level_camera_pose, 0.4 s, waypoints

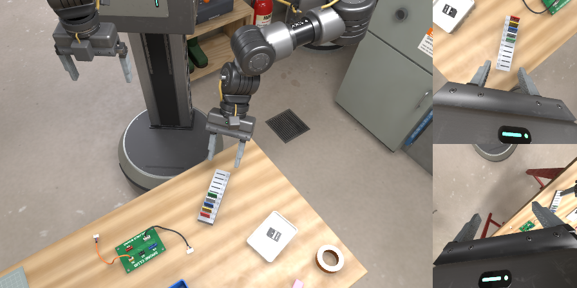R -253 516 541, 0 100 0, 100 0 -5, 110. L 21 714 448, -16 86 -49, -95 0 31, 58. Camera 790, 0 82 57, 100 0 0
R437629385500600500600500495110 L505679362484586451405500531058

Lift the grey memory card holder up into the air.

L505693360484586451405500531058
